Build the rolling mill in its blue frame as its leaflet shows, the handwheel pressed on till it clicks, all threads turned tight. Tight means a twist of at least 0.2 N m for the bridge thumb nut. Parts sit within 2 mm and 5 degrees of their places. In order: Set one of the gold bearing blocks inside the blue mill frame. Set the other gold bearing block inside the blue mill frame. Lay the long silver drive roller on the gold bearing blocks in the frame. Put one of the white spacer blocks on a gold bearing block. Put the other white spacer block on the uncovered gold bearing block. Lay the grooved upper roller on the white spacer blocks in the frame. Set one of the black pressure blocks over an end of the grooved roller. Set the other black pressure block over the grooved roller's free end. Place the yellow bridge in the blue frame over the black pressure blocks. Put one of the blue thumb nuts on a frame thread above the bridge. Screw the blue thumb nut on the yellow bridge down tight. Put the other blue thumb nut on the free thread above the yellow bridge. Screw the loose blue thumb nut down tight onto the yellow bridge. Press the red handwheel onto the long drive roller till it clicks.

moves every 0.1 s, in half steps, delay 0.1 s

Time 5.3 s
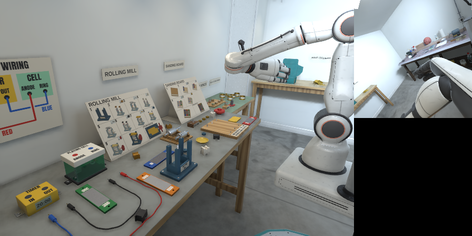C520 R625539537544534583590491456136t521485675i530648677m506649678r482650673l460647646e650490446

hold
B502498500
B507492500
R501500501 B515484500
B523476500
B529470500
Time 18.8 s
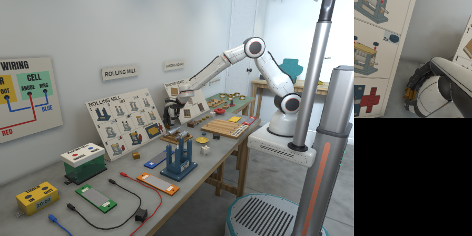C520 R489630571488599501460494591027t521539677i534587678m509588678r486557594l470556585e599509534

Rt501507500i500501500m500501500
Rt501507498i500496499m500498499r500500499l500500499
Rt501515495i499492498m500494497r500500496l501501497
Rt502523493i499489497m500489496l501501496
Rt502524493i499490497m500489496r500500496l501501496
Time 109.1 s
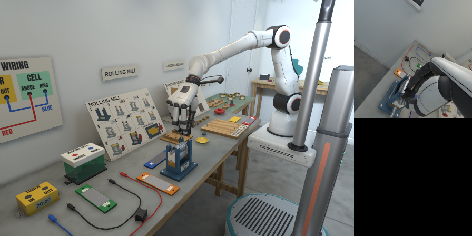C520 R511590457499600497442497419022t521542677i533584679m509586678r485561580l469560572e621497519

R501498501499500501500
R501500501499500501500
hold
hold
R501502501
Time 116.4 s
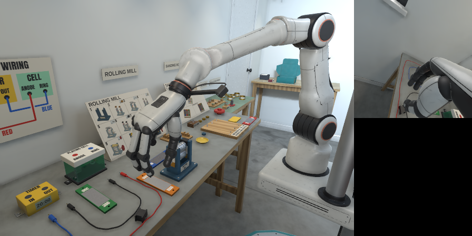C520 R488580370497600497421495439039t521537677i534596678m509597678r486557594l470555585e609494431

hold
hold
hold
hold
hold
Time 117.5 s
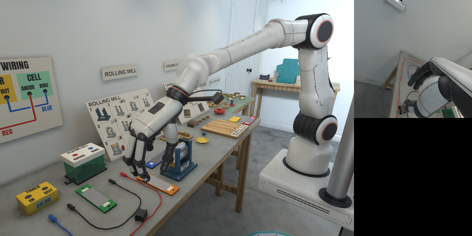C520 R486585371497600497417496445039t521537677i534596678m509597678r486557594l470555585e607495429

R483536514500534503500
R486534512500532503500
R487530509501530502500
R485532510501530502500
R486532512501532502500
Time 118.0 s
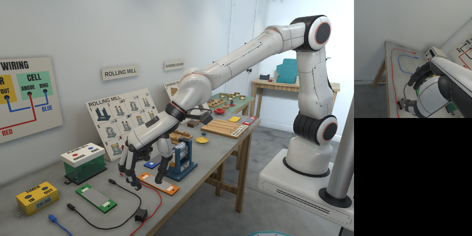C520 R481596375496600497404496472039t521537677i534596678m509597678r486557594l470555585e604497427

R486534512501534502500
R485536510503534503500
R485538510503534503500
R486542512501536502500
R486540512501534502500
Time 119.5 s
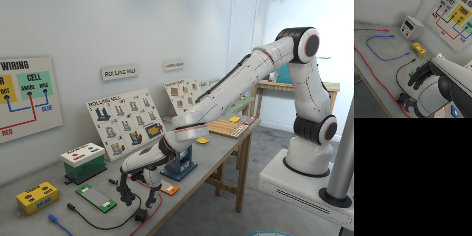C520 R473617380495600501404495527039t521537677i534596678m509597678r486557594l470555585e591505417

R498552510
R501544504
R503528500
R503512500
R501504502
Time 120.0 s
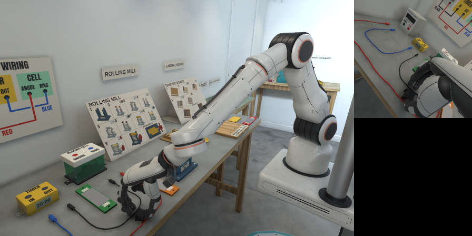C520 R472628382495600502404495529039t521537677i534596678m509597678r486557594l470555585e587509415

hold
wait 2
Rt500505500i500495500m500495500
hold
Rt500505500i500495500m500495500
Rt500499500i500495500m500495500
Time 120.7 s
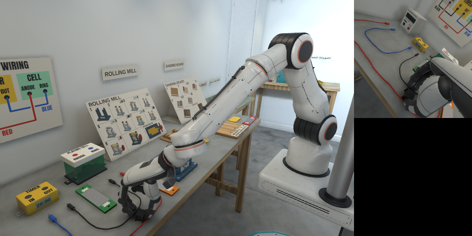C520 R472629382495600502404495529032t521540677i534593678m509593678r486557594l470555585e586509415

Ri500495500m500495500
Ri500495500m500495500
Ri500495500m500495500
Ri500494500m500495500
Ri500494500m500495500
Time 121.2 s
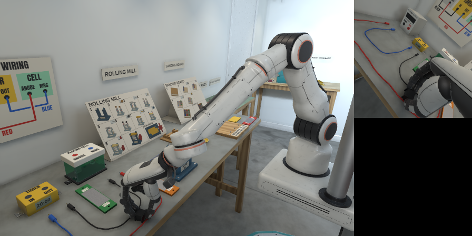C520 R472629382495600502404495529026t521539677i534586678m509586678r486557594l470555585e586509415

Rt501507499i499498499m500499499
Rt501515497i499497498m500497498r500501496l500501497
Rt502523494i498494497m500494496r500500496l501501496
Ri498491497m499491496r500500496
Rt502521495i498489497m499489496r500500496l501501496
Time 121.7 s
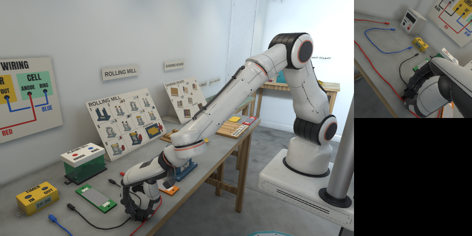C520 R472629382495600502404495529022t521541676i534584678m509585678r486558591l470556582e586509415

Rt502520495r500500496
Rr500501496l501501497
Rr500501496l500501497
R504492502
R504482502r499501496l500501497
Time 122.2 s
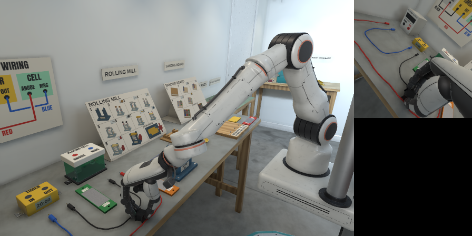C520 R472629382495600502404495529022t521541677i534584678m509584678r486558585l470557577e586509415

R505464509500506500500
R509446519500514500500r499501497l500501497
R515434532500526500500
R521434545500544500500t501521494r500502498
R525442553499556498500
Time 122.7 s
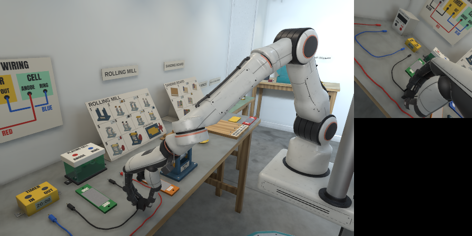C520 R474618386495600502408495539022t521541677i534584678m509584678r486559580l469559573e591505417

R524448556500560497500
R526454557503560497500
R526458557503560497500
R526462557502560499500
R524466558502558499500
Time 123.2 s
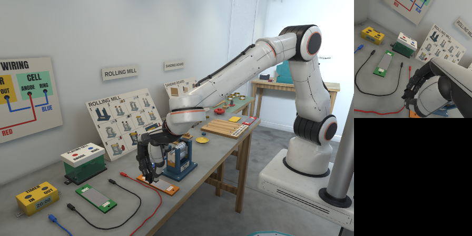C520 R481604401496600503443495582021t521541677i534584678m509584678r486560580l469559572e593504418

R525468560502560496500
R525466560502562496500
R527466561503560497500
R528470560502558499500
R528470566500560497500
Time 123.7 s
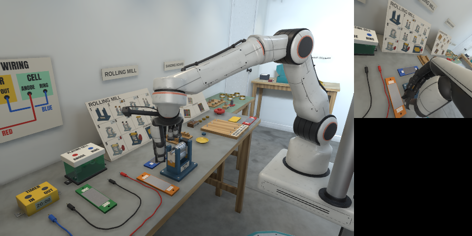C520 R488595417499600505495495600021t521541677i534584678m509584678r486560580l469559572e588506419

R530470569500560497500
R529476570502558496500
R530482569502554496500
R525496560500542497500
R518510542502524499500
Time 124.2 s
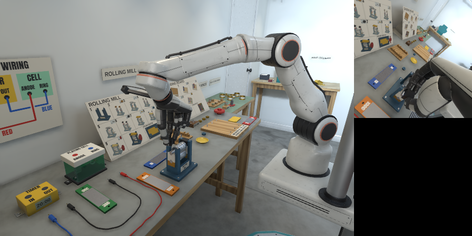C520 R496588435502600504548496588021t521541677i534584678m509584678r486560580l469559572e582509425

R511514522502512499500
R507508508
hold
hold
hold
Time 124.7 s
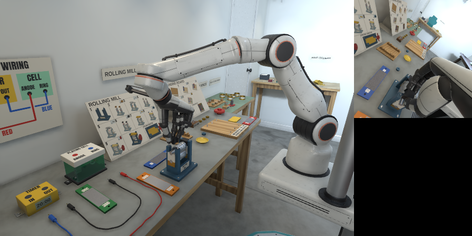C520 R498591441503600504558495581021t521541677i534584678m509584678r486560580l469559572e581509428

R506502500
R507508499
R504516499
R503520500
R503516500
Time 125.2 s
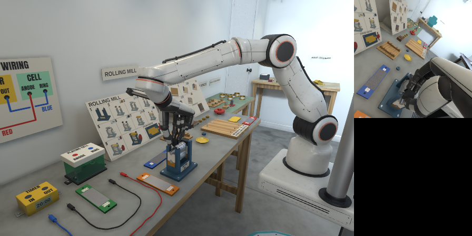C520 R498594440503600504558495581021t521541677i534584678m509584678r486560580l469559572e581509428

R503506500
R503504500
R503504500
R504502502
R503502500
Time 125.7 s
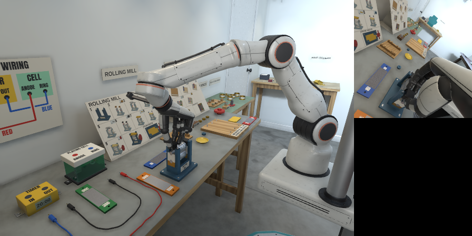C520 R498596440503600504558495581021t521541677i534584678m509584678r486560580l469559572e580510428

R501500502
hold
hold
hold
R503506500
R503512500
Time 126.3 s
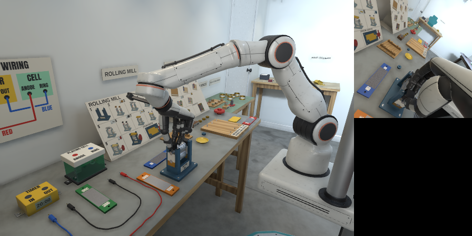C520 R498597440503600504558495581021t521541677i534584678m509584678r486560580l469559572e580510428

R503510500
hold
hold
hold
Rt501515496i499492497m500493496
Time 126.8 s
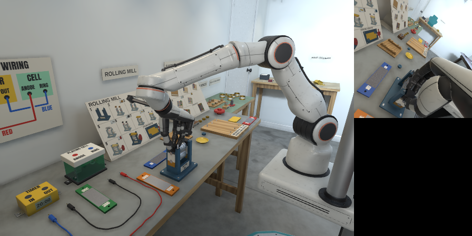C520 R498599440503600504558495581021t521541677i534584678m509584678r486560580l469559572e580510428

Rt500505499i500497499m500497499
Rt500499500i500501500m500501500
Rt500499500i500502500m500501500
Rt500499500i500502500m500502500
Rt500498500i500502500m500502500
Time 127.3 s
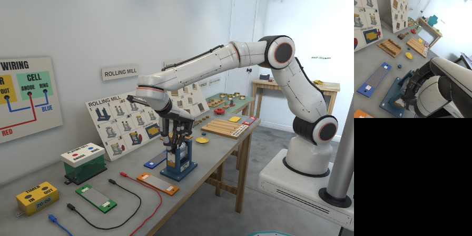C520 R499599440503600504558495581025t521539677i534585679m509586678r486560580l469559572e580510428

Rt500494500i500510500m500510500r500497504l501497503
Rt501496500r500497509l501497508
Rt501500500r500497509l500499506
Ri500502500r500499504l500499504
Rt500503500r500500503l500500502
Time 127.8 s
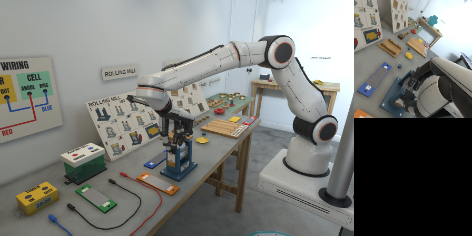C520 R498599440503600504558495581038t521536677i534595678m509595678r486557588l469557579e580510428

Rr500500503l501500502
Rr500501505l501500502
Rr500500503l501500502
Rr500500502l500500503
R503496500t500498500i500502500m500502500l500500502
R504480502t500492500i500507500m500507500
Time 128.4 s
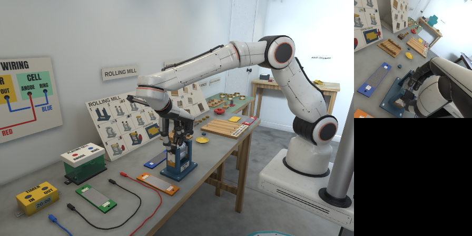C520 R499599440503600504558495581036t521538677i534595678m509595678r486557593l469556583e580510428

R507462508t500487500i500513500m500513500l501499501
R518454527t500483500i500516500m500516500
R533456548t500483500i500517500m500517500
R547466570t500483500i500517500m500517500
R558478585
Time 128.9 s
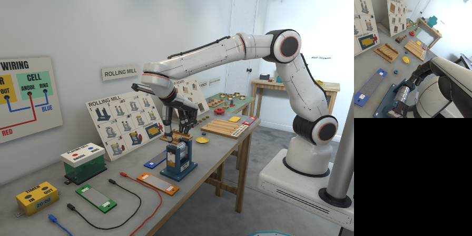C520 R503589448502600504558496581078t521517677i534616678m509616678r486557594l470555585e585506430

R561490592
R563496594
R561500592
R563502594
R561506592
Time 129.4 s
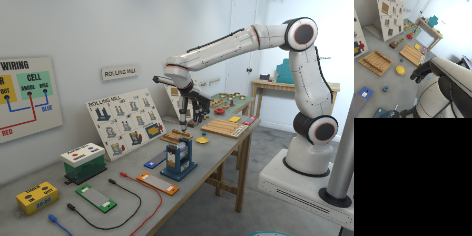C520 R519588473502600503558496581095t521508677i534625678m509625678r486557594l470555585e601497439

R561508592
R561508592
R564510593
R561512592
R561512592501502502500
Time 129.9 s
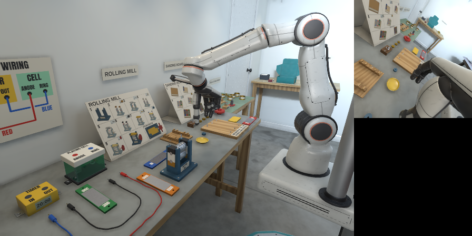C520 R536591498502600502558497581095t521508677i534625678m509625678r486557594l470555585e613493444

R563514594
R563514594
R561514592
R561514592
R561516592
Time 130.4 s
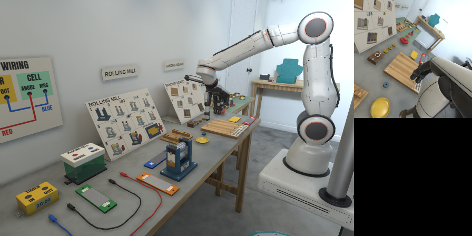C520 R552595523501600501559498581095t521508677i534625678m509625678r486557594l470555585e620492447

R561516592
R561516592
R561518592
R561518592
R561518592
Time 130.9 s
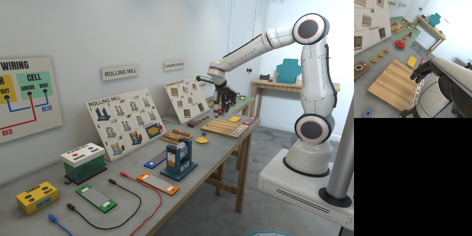C520 R569600548501600501558498581095t521508677i534625678m509625678r486557594l470555585e621492452

R561518592503500500500
R560518591
R561520592
R560520591
R560522591
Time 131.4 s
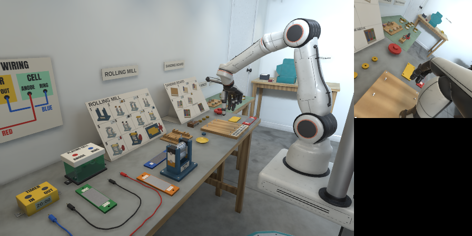C520 R585605573501600500558499581095t521508677i534625678m509625678r486557594l470555585e619495463

R560522591
R560524591
R559526589
R554530583
R547532573
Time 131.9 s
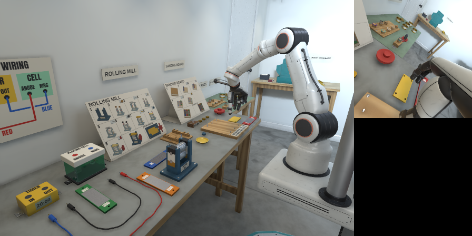C520 R601612598501600500558499581095t521508677i534625678m509625678r486557594l470555585e619501479

R536530551
R522524529
R508512512
hold
hold
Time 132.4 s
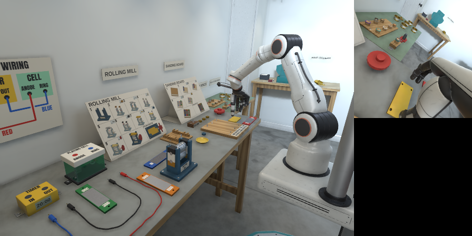C520 R608619608501600501558499581095t521508677i534625678m509625678r486557594l470555585e619507489

R500500497500500500500
hold
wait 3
R500496497
R499496496
hold
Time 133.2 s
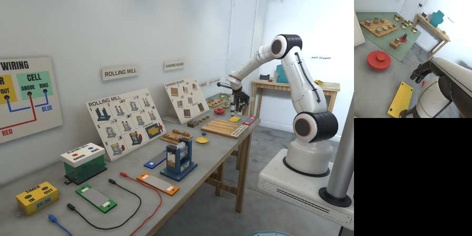C520 R607619608501600501558498581095t521508677i534625678m509625678r486557594l470555585e619507489

hold
hold
R502518499
R500536500
R500544500
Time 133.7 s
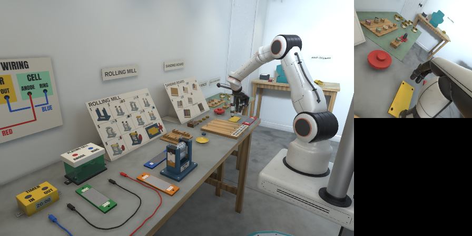C520 R607622607501600501558499581095t521508677i534625678m509625678r486557594l470555585e619507490

R502536499
R500526497
R500512497
hold
hold
Rt501505500i500496500m500494500
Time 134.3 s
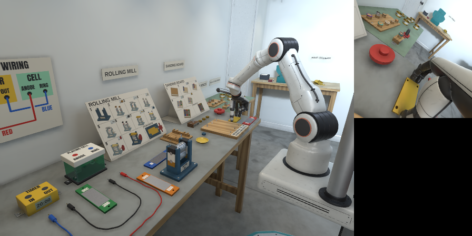C520 R607628608500600501558499581095t521509677i534625678m509625678r486557594l470555585e618510493

Rt501511500i500490500m500489500
Rt501512500i500490500m500488500
Rt500511500i500489500m500500499
Rt501500500i500500499m500499499
Rt501518499i499492499m500491498r500501498l500501498
Rt502536495i498482498m499481497r500500496l501500496
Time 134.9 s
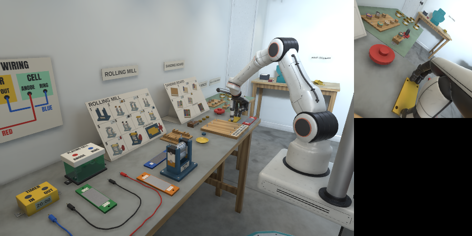C520 R607628608500600501559499581086t521512677i534617678m509622678r486557594l470555585e618510493

Rt504550490i498475497m499474495r500500496l501501496
Rr500500496l501501496
Rt504550490r500500496l501501496
Rr500500496
Rr500501496l500501497
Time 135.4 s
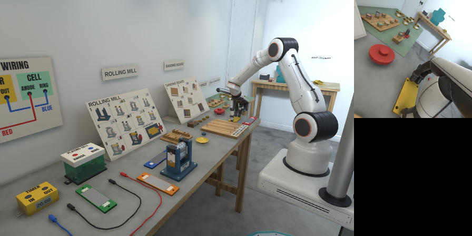C520 R607628608500600501559499581085t521513677i534617678m509621678r486557588l470557579e618510493

Rr499501496l500501497
R502500496
R502498496r499501497l500501497
R502494496
R503490497
